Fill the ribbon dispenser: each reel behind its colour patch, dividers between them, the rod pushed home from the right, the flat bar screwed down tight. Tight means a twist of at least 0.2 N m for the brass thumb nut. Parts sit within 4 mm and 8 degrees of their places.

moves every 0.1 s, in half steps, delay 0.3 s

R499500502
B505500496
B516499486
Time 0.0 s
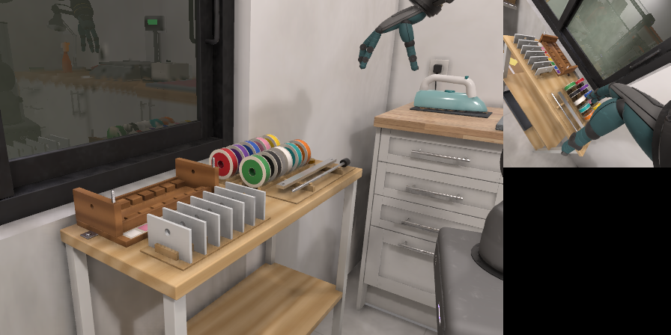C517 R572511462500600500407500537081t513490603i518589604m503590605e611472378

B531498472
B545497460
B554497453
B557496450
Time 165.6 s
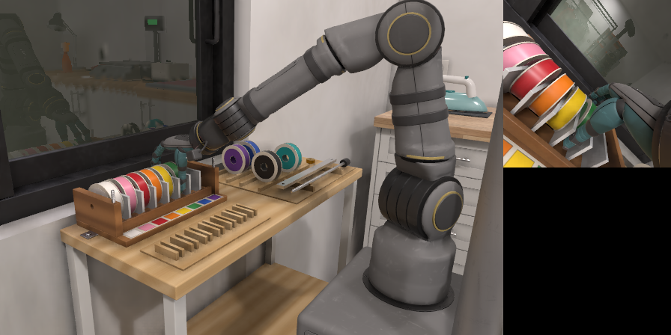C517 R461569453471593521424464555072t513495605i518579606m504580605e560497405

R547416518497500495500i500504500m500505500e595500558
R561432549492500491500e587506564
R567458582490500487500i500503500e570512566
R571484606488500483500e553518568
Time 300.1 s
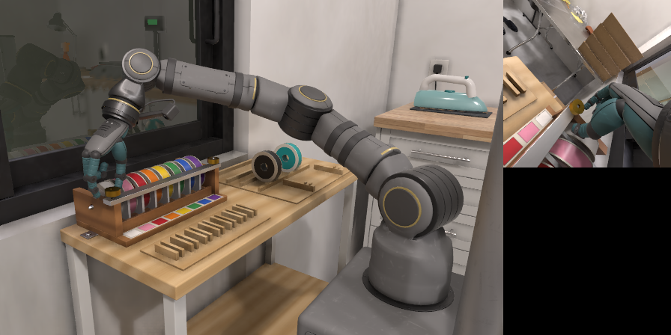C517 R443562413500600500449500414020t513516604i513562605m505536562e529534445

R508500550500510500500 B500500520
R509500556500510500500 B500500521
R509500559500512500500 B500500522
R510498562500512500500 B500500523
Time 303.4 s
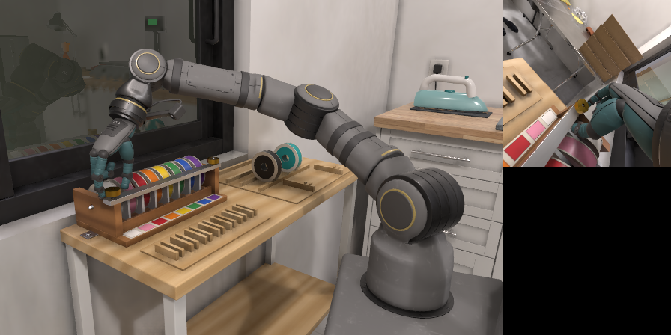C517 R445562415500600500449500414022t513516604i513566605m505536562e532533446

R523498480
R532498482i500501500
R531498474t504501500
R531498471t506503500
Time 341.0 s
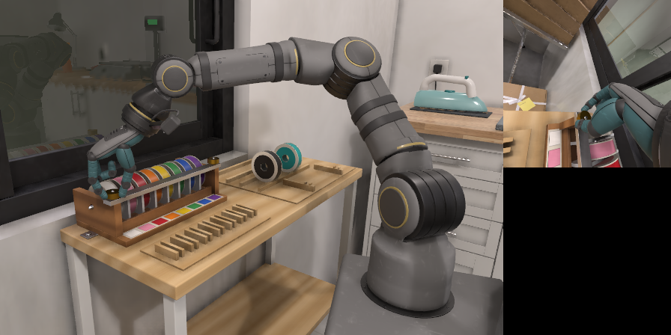C517 R446562409501600500402500480008t511525604i515552604m505538553e547510435

hold
hold
R498498512500502500500
hold
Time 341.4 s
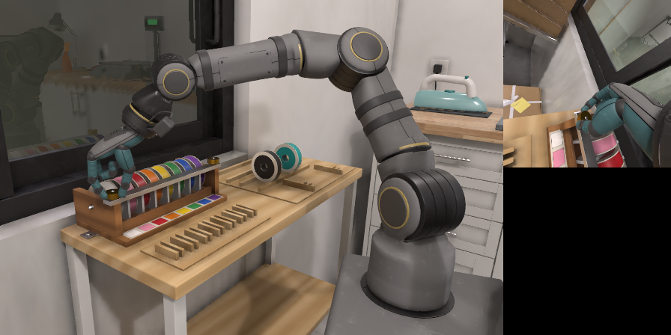C517 R446562409500600500400500491007t509525604i515551604m505538553e548508432

hold
Rt509525490i502480491
Rt503509498i500493498
R498496509t500499500i499500500
R498492509t499499500i498501500
R498480509t499499500i499501500
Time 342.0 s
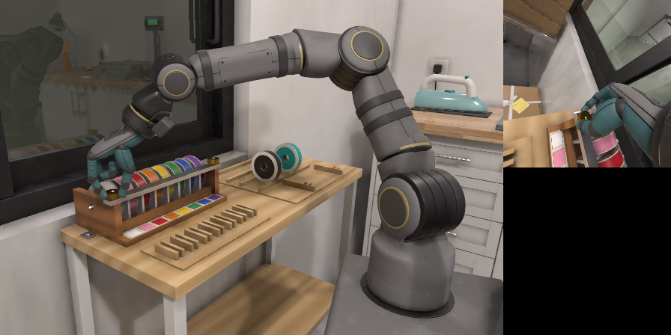C517 R446562409500600500400500492008t509525604i516551604m505538553e548508432

R500466510t500499499i499501499
R502458504t501494499i500504499m500500501
R502458501t502492500i499509500m500499505
R500468503t503494501i499507501m500500505
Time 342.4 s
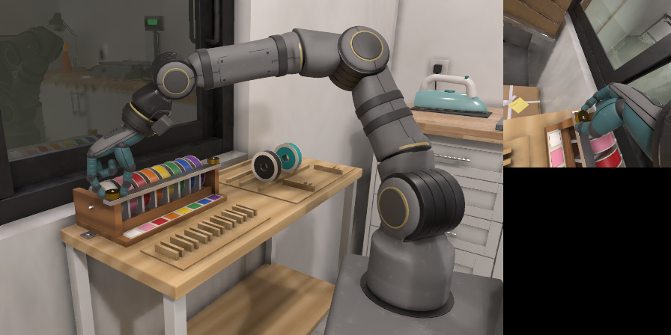C517 R446561410500600500400500493013t509522604i515555605m505538553e548508432

Rm500500505
Ri499501500m500500505
hold
Rt501501500i499501500
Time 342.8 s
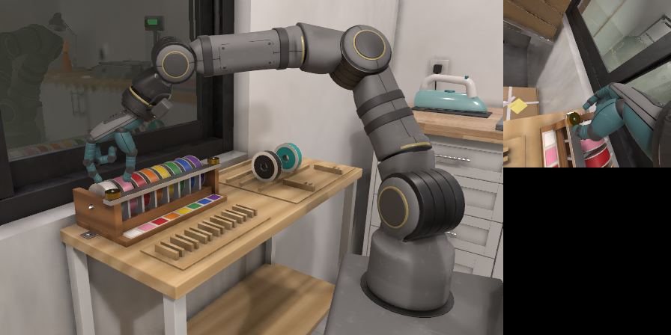C517 R446555410500600500400500493022t511515604i514562605m505537557e549507431

Rm500500501
R500500500500498500500
R500500500500490500500t500506499i500495499
R500502500500480500500t500502500i500499500
R499504502500468500500t501506499i501494499
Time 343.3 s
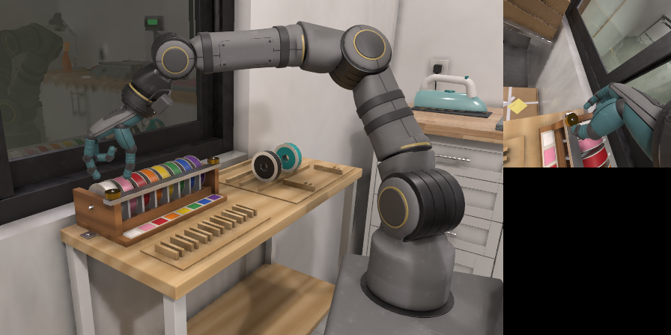C517 R446554410500600500400500493023t512515604i513563605m505537562e549507431

R499504502500460500500t500498500i500501500
R499506502500456500500
R500506500500454500500
R500506500500454500500i500501501
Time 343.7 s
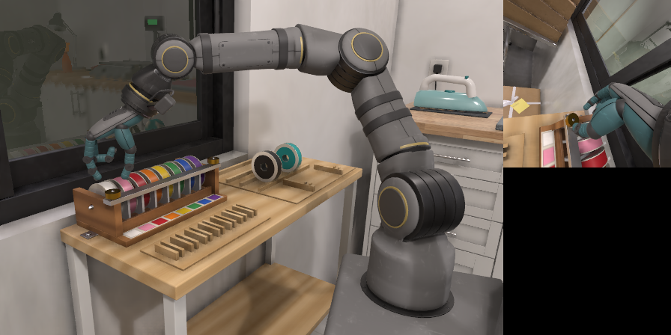C517 R446555410500600500402500482016t513519604i513560605m505537562e548510435

R502506501500454500500
R500506503500454500500
R500506500498452499500
R500504500498452499500
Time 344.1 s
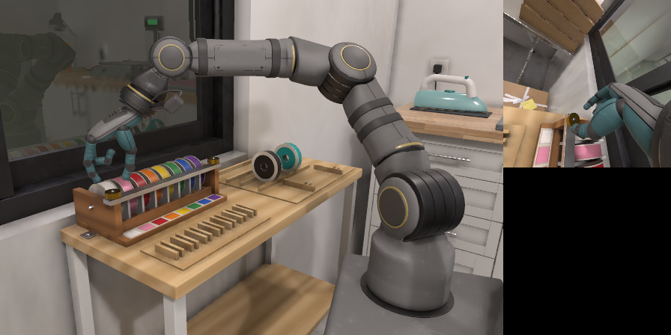C517 R446555410500600500408500461020t513517604i513562605m505537562e545515440

R500504500498452499500
R500506500500454500500
R499506502500454500500
R500506500500454500500
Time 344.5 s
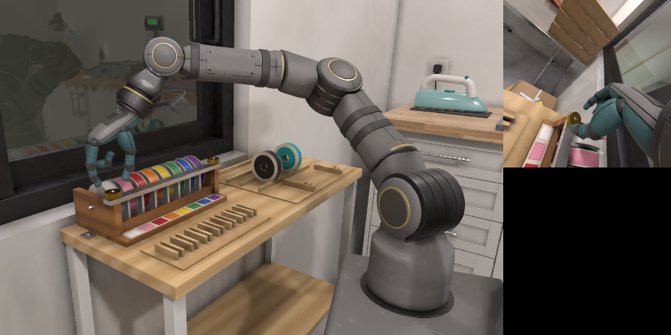C517 R446556410500600500421500439021t513516604i513562606m505537562e541522444

R500506500500454500500
R500506500500454500500
R502508501500458500500
R502520501500470500500
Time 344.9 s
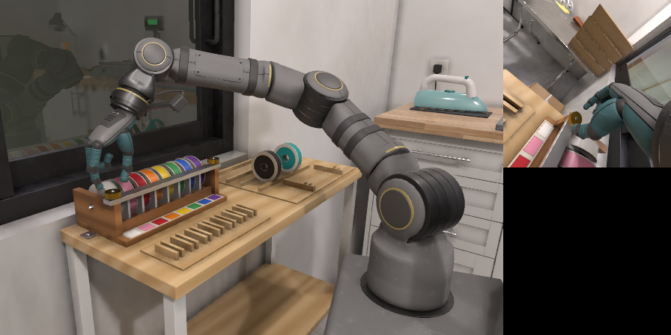C517 R446557410500600500439500421021t513516604i513562606m505537562e535528444

R500528500500482500500
R500526500
hold
hold
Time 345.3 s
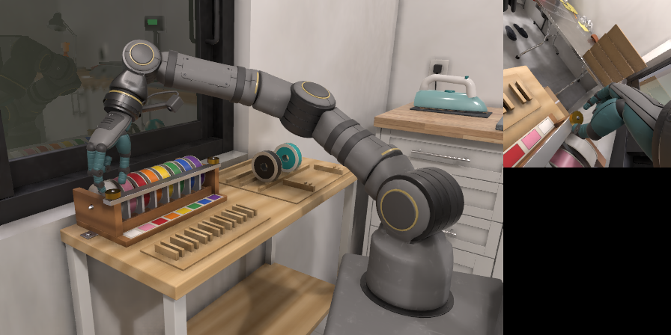C517 R446559410500600500458500409021t513516604i513562606m505537562e530532443

hold
hold
Rt500502501i500496500
Rt500504501i500494500
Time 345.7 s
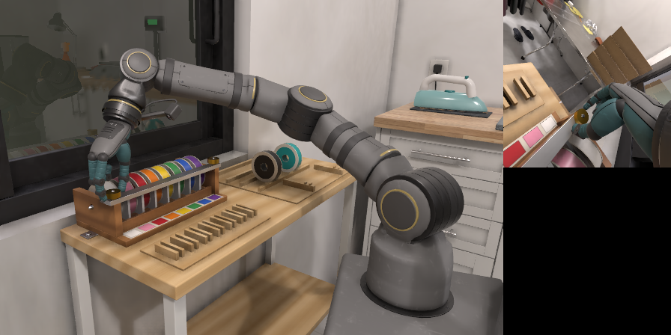C517 R446562410500600500461500408021t513516604i513562606m505537562e529533443

Rt500505500i500494499
Rt500506500i500494500
R500500503t500506500i500495500
Rt500501500i500499500
Rt501513496i502487495m500500499
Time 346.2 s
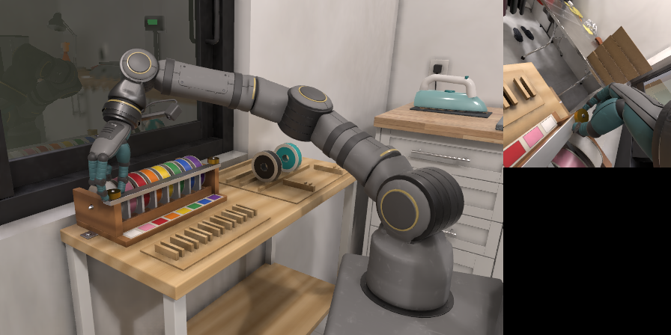C517 R446562410500600500461500408015t513519605i513557605m505537562e529533443

Rt502525490i504475489m500500497
Rt504532485i506468483
Rm500500497
Rt502531486i505467483m500500497
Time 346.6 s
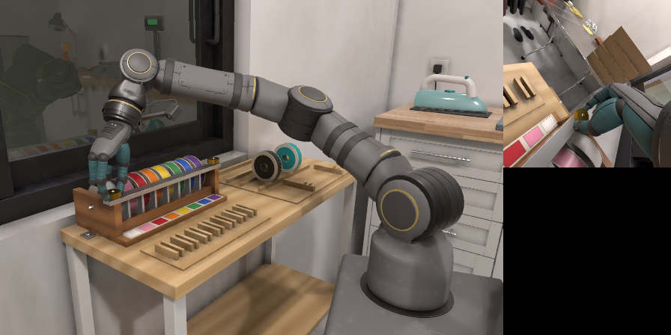C517 R446562410500600500461500408011t513523604i513555605m505537562e529533443

hold
Rm500500497
hold
hold
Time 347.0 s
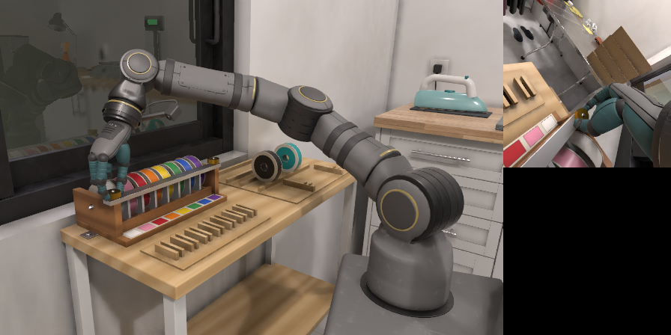C517 R446562410500600500461500408009t514524604i513555605m505537558e529534443

R500498500500510500500t502531485m500500498
R500498500500520500500
R502498501500528500500
R502498501499530502500m500501499
R502498501499532502500
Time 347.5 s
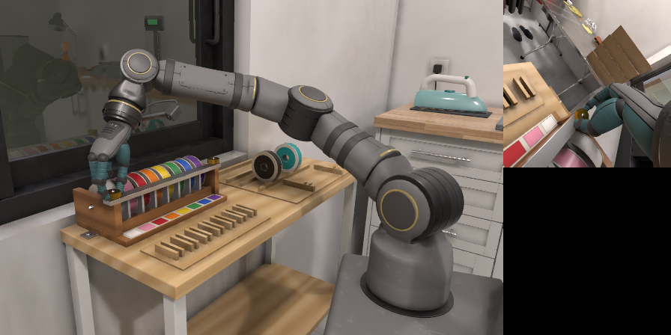C517 R446562410500600500459500409009t514524604i513554605m506537554e529533443

R500498500500532500500
R500498500500534500500
R500498500500534500500
R500498503500534500500
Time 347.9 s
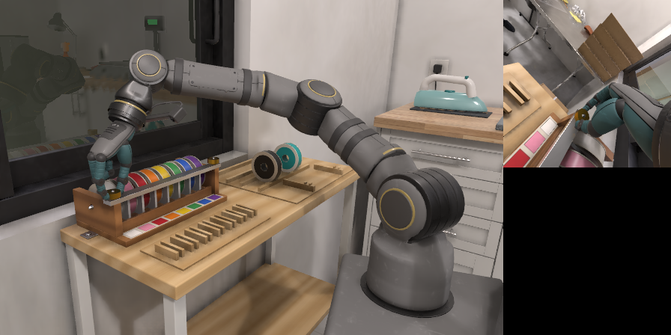C517 R446562410500600500445500417009t510524604i513554605m506538553e533531445

R500498503500534500500t509532485i505470484
R500498503500534500500
R499498502500534500500
R499498502500534500500t512532486
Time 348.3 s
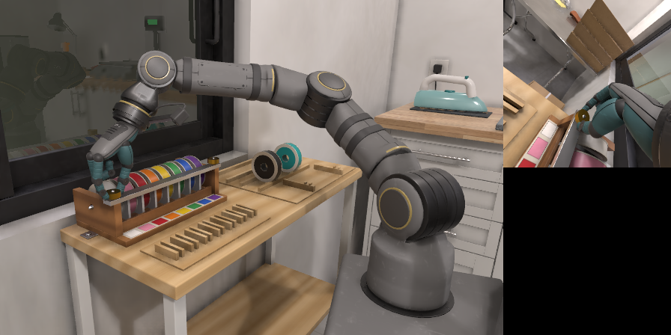C517 R446562410500600500431500428009t507524604i514553605m506538553e538527446

R499498502500532500500
R500498503500524500500t514532485
hold
hold
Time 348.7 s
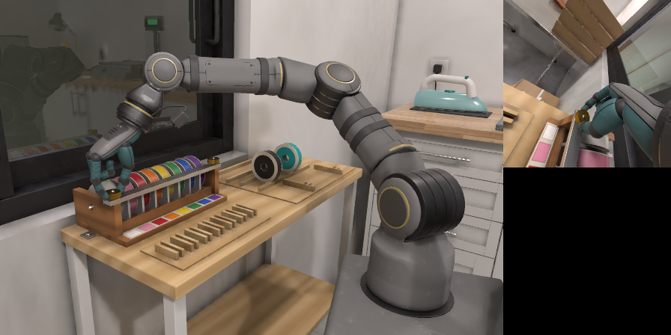C517 R446562410500600500419500441008t505524603i515552605m506538553e541523445

Rt517532485
hold
hold
R502498501500510500500e504496498
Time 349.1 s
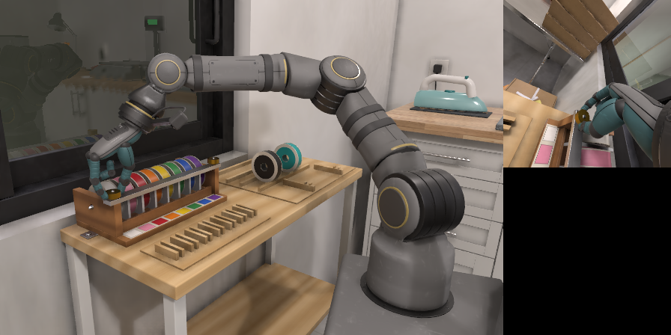C517 R446562410500600500415500448008t505525603i515552605m506538553e543520444

R502498501500518500500t518533484i504471484
R502498501500526500500
R500498503500530500500
R500498503500532500500t520533484i505471485
R500498503500532500500
R500498503500532500500
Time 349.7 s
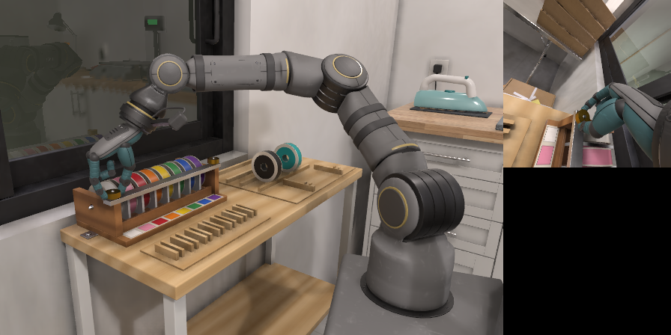C517 R446562410500600500411500454008t505524603i515553605m506538553e544519443

R500498503500530500500t521534483i505472486
R500498503501524498500
hold
hold
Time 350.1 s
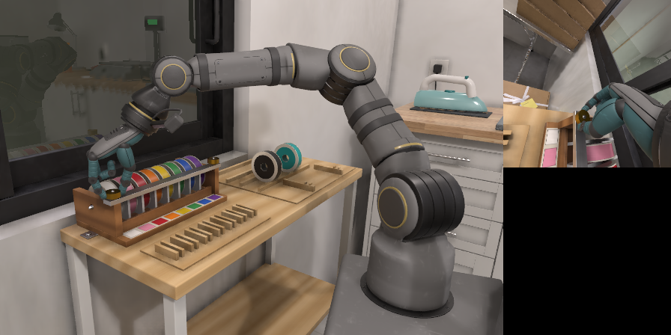C517 R446562410500600499405500468009t505524603i514553605m506538553e546514440

hold
hold
hold
Rt513518494i502485494
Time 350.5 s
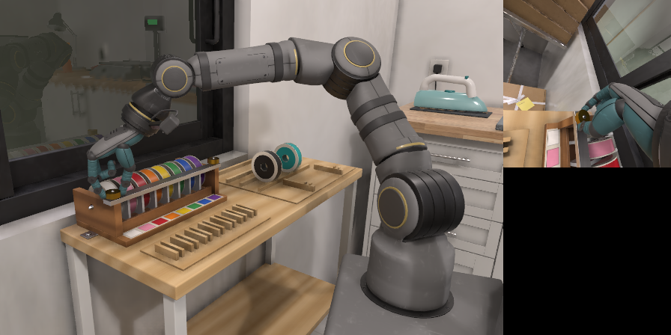C517 R446562410500600500403500477009t506524603i514553605m506538553e547512437

R500496503t500501500i500499500
Rt500499500i500501500
R500492503t500498500i499501500
R500480503t501498500i499501500
R502466504t501498500i500502500
R502458504t503491500i499508499m500499503
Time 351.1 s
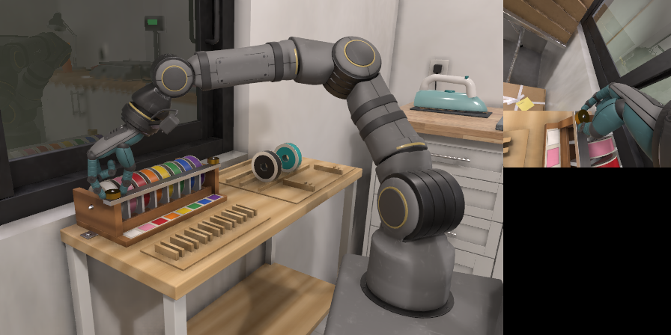C517 R446562410500600500403500478011t504523604i515555605m506538553e547512437

R500458503t505493501i499509500m500500505
R499468502t506495501i499505500m500500505
R500482500t504499500m500500505
Rt503500500m500499504
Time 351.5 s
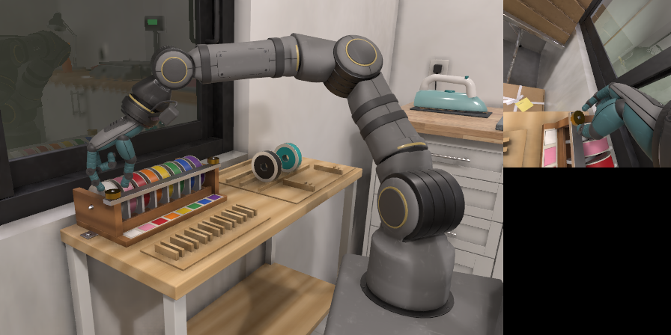C517 R446558410500600500402500478017t506519604i514559605m506538554e547511436

Rm500499503
hold
Rm500500501
R502496501t500501500
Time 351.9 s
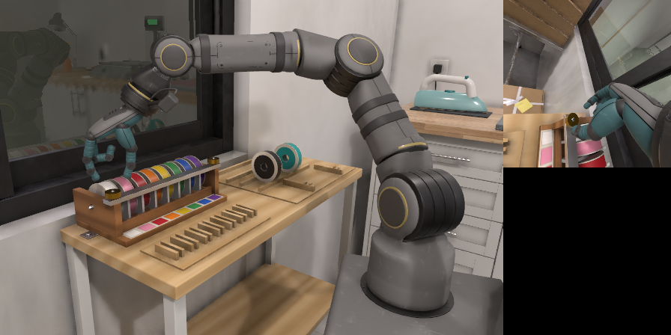C517 R446554410500600500402500478024t512514604i513564605m506537560e547511436

R509476495
R521452486
R546432468
R567424451
R574432446500500500500
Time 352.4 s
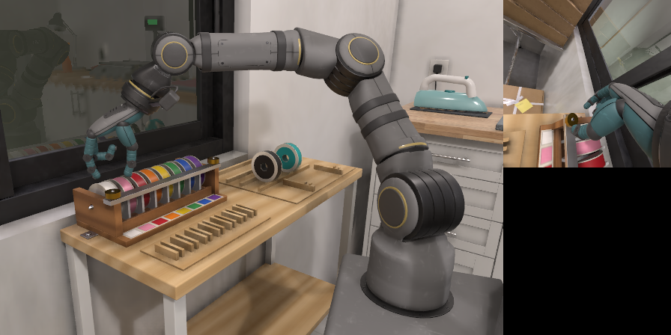C517 R447551410500600500402500478023t512515604i513564605m506537562e549510435

R566446450
R545468467
R524484483
hold
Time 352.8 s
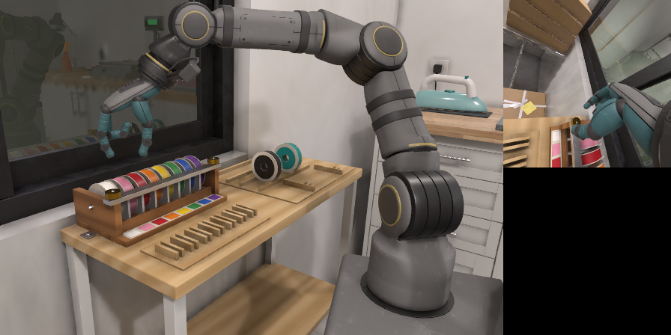C517 R456541403500600500402500478023t512515604i513564605m506537562e555506432

hold
hold
hold
hold
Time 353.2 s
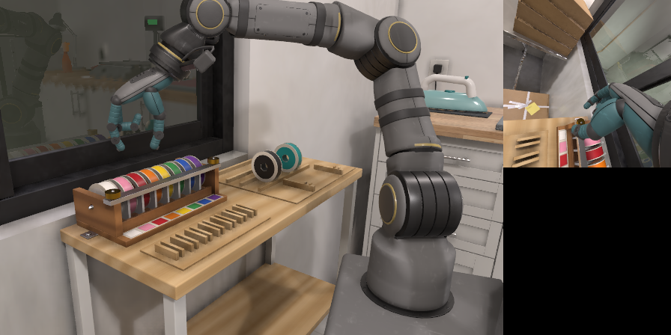C517 R461539400500600500402500478023t512515604i513564605m506537562e560503430

hold
hold
hold
hold
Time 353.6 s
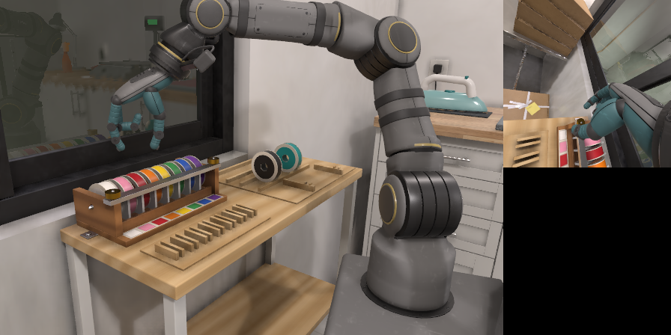C517 R461538400500600500402500478023t512515604i513564605m506537562e560503430

hold
hold
hold
hold
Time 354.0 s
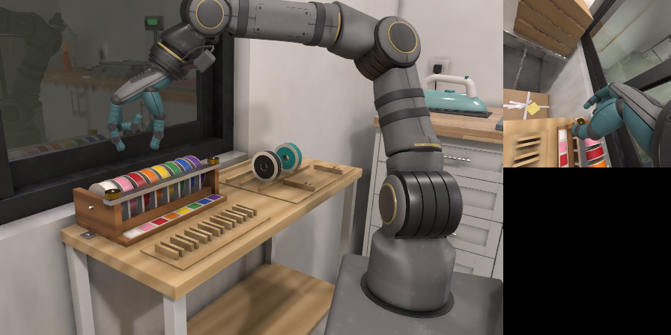C517 R461538400500600500402500478023t512515604i513564605m506537562e560504430

done
